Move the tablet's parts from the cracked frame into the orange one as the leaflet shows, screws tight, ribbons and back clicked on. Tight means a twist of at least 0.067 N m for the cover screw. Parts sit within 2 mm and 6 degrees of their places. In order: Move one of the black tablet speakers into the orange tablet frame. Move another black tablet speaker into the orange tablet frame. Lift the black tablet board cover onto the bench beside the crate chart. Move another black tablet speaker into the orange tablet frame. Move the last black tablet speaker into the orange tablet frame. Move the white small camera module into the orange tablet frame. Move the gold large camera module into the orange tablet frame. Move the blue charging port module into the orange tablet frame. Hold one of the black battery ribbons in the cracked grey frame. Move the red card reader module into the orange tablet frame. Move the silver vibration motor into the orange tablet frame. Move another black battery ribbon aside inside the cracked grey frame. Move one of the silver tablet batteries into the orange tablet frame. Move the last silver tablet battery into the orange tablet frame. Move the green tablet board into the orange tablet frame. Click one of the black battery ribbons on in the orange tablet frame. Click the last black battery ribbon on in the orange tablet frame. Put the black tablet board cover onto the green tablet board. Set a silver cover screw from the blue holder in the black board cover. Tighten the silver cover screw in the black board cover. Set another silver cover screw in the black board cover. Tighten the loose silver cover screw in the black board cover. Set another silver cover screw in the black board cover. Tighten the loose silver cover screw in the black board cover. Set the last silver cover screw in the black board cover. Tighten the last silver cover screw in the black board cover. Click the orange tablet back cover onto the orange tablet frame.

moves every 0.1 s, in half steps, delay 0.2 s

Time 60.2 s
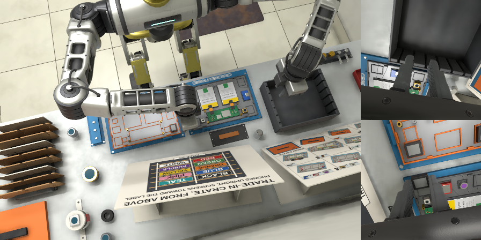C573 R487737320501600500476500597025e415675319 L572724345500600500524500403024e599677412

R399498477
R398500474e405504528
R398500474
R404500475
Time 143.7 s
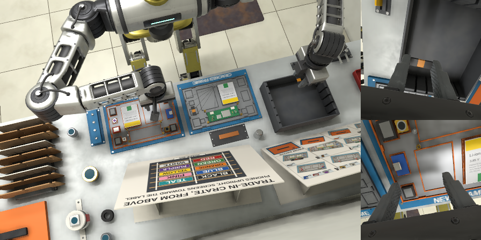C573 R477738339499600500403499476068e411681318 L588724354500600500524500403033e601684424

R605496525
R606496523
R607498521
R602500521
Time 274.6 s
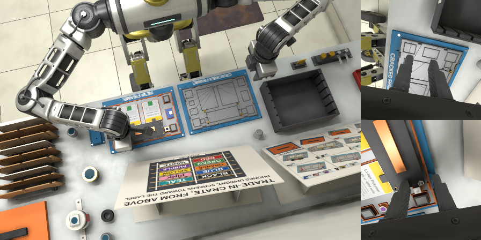C573 R445742307500600500516500401036e379705330 L551721358500600500524500403025e599677410

hold
R500500500500488500500
R500500500500464500500
R500500500500448500500
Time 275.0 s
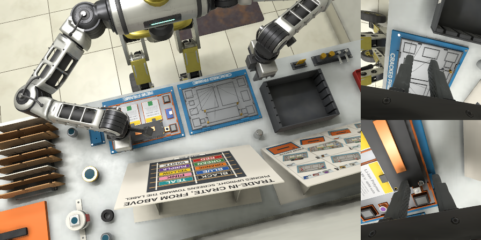C573 R446742307500600500519500402036e379704330 L551721358500600500524500403025e599677410

R500500500500444500500
R498500499500444500500
R498500499500444500500
R500500500500456500500
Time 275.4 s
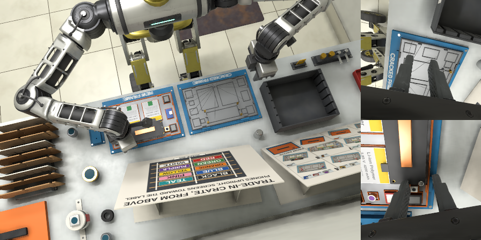C573 R445742307500600500556500417036e379704330 L551721358500600500524500403025e599677410

R500500500500478500500
hold
hold
hold
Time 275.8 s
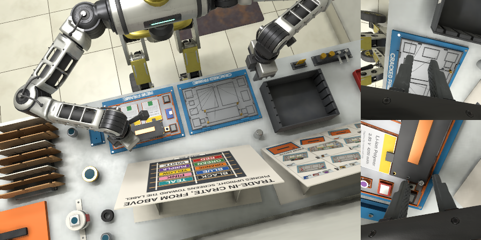C573 R445742307500600500572500430036e379704330 L551721358500600500524500403025e599677410

R503500499
hold
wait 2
R500500500500500500496
hold
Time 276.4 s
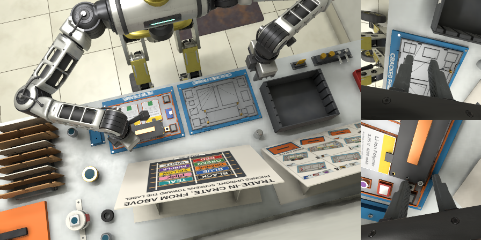C573 R446742307500600500572500430036e379704330 L551721358500600500524500403025e599677410

R500500500500500500496
hold
R500500500500500500496
hold
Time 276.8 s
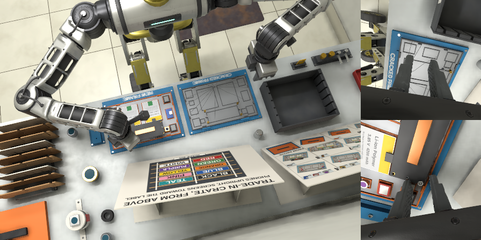C573 R446742307500600500572500430024e379704330 L551721358500600500524500403025e599677410

R500500500500500500496
hold
R500500500500500500496
hold
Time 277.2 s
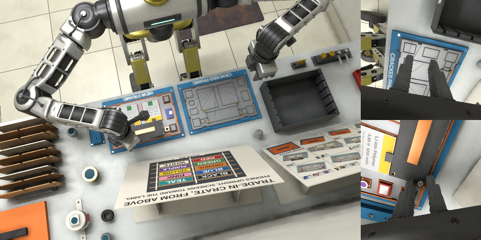C573 R446742307500600500572500430020e379704330 L551721358500600500524500403025e599677410

R500500500500500500496
hold
R500500500500500500497
hold
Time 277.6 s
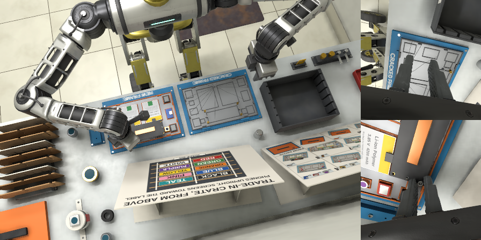C573 R446742307500600500572500430012e379704330 L551721358500600500524500403025e599677410

R500500500498500499497
hold
R500500500500500500500
hold
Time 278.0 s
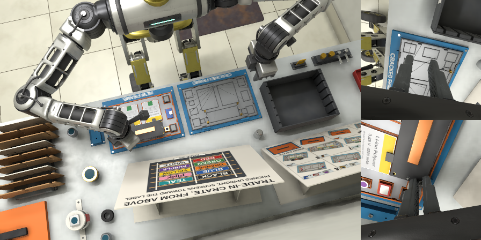C573 R445742307500600500572500430008e379704330 L551721358500600500524500403025e599677410

hold
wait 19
R500500500500512500500
R500500500500536500500
R500500500500552500500
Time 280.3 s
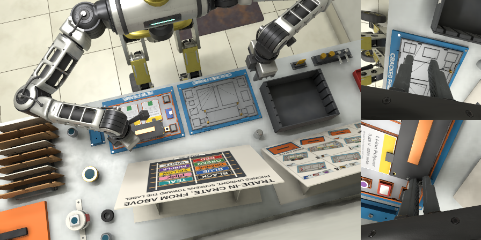C573 R445742307500600500571500430008e379704330 L551721358500600500524500403025e599677410

R500500500500556500500
R500500500500556500500
R500500500500556500500
R500500500500544500500
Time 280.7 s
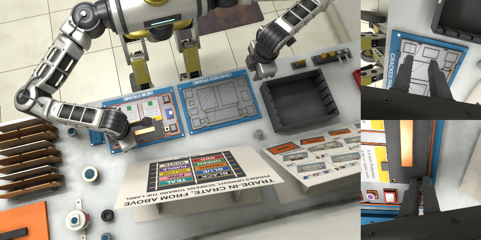C573 R445742307500600500541500409008e379704330 L551721358500600500524500403025e599677410

R500500500500522500500
hold
hold
R500500500500500500528
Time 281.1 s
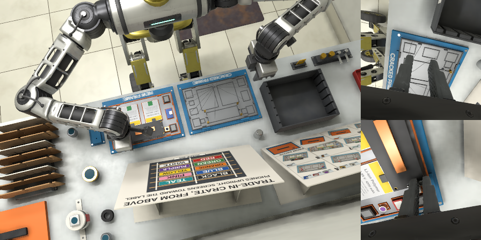C573 R446742307500600500516500401008e379705330 L551721358500600500524500403025e599677410

hold
hold
hold
hold
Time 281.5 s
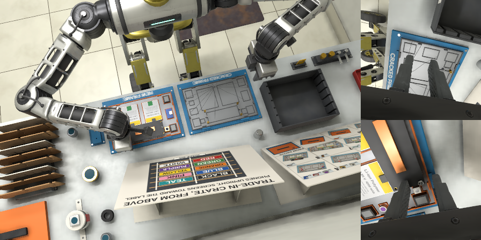C573 R445742307500600500516500401036e379705330 L551721358500600500524500403025e599677410

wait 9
R500500500500488500500
R500500500500466500500
R500500500500452500500
R500500500500448500500
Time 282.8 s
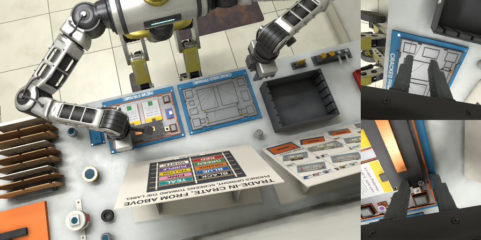C573 R446742307500600500527500404036e379705330 L551721358500600500524500403025e599677410

R500500500500446500500
R498500499500446500500
R498500499500446500500
R500500500500446500500
